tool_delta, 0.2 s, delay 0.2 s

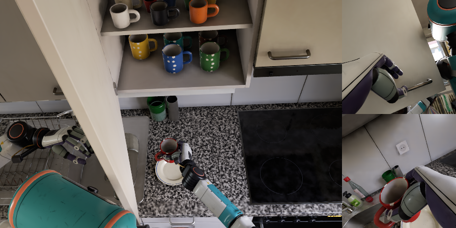R -102 1140 723, -77 42 48, 52 0 85, 70, tips 15 4 123, 21 91 122, 4 87 123, -13 87 119, -28 86 105. L -314 761 466, 75 51 -42, -60 79 -13, 29, tips 15 -26 122, 21 -69 123, 4 -70 123, -13 -69 119, -28 -72 108. Camera 1362, -6 78 62, 100 8 0

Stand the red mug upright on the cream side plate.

R423507543496499502485t504545488i499477501m500489499r501495500l500500500 L501500500500500500499t500500500i500500500m500500500r499501500l500500500
